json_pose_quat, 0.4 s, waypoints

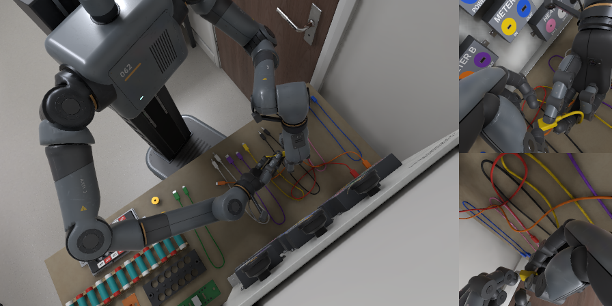R 513 36 113, 11 94 31, -2 31 -95, 2, tips 16 36 123, 24 55 125, 6 55 124, -14 42 56. L 528 49 130, -16 13 -98, -78 60 20, 15, tips 17 -24 107, 26 -68 109, 6 -44 75, -13 -41 66. Base. Camera 587 -229 911, -25 23 -94, 82 56 -8
{"right": {"position": [0.513, 0.036, 0.113], "rotation": [0.809, -0.585, 0.050, -0.022], "gripper": 0.002, "thumb": [0.016, 0.036, 0.123], "index": [0.024, 0.055, 0.125], "middle": [0.006, 0.055, 0.124], "ring": [-0.014, 0.042, 0.056]}, "left": {"position": [0.528, 0.049, 0.130], "rotation": [0.042, 0.440, -0.892, -0.093], "gripper": 0.015, "thumb": [0.017, -0.024, 0.107], "index": [0.026, -0.068, 0.109], "middle": [0.006, -0.044, 0.075], "ring": [-0.013, -0.041, 0.066]}, "base": [0.000, 0.000, 0.000]}

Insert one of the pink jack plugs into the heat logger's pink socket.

{"right": {"gripper": 0.000, "thumb": [0.022, 0.075, 0.102], "index": [0.022, 0.033, 0.114], "middle": [0.006, 0.036, 0.113], "ring": [-0.013, 0.042, 0.056]}, "left": {"position": [0.529, 0.047, 0.145], "rotation": [0.043, 0.440, -0.892, -0.093], "ring": [-0.013, -0.041, 0.067]}}
